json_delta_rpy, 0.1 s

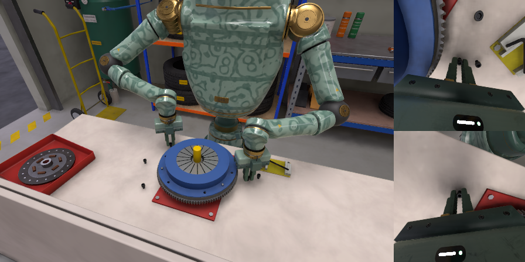R 265 -189 23, 1 0 -100, -50 87 0, 12. L 353 163 23, 0 1 -100, -48 88 1, 12. Base. Camera 922 168 642, -75 -27 -60, -33 94 -1

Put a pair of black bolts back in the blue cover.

{"right": {"position": {"x": -0.6, "y": 1.0, "z": 11.8}, "grip": 0.00}, "left": {"position": {"x": -1.0, "y": 0.1, "z": 10.9}, "grip": 0.00}}
